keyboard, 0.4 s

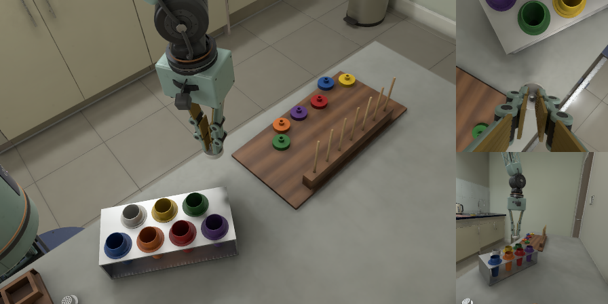R -99 689 570, 2 100 1, -91 1 41, 13. Base. Camera 1633, -7 79 61, 100 9 0

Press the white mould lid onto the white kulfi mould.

> a72 r17 s59 x4
